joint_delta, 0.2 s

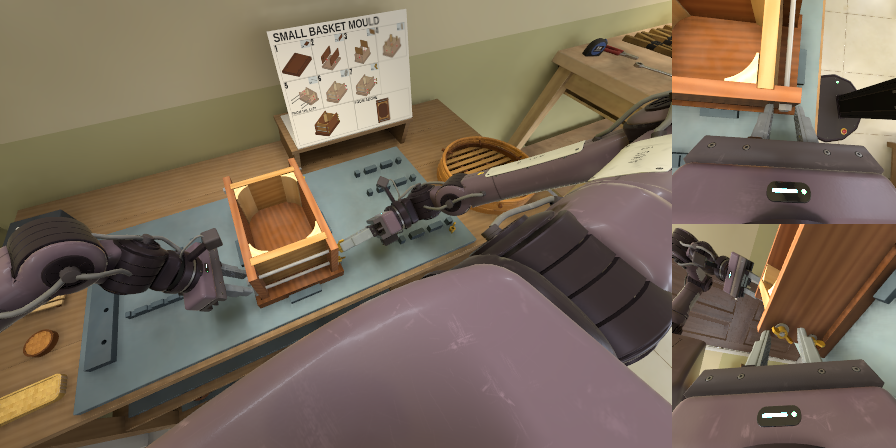R joints 7 96 -57 115 2 52 -78, 336 -224 128, 18 95 -26, 47 -32 -83, 38. L joints 79 42 -90 115 -61 4 -120, 383 6 129, -10 -49 -87, -98 19 0, 30. Torso joints 740. Base. Head -35 56. Camera 113 -41 639, 46 -32 -83, -57 -82 0

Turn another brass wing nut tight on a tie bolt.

R500501499500502500507508 L499501500500500500499500 B500500500 E501500
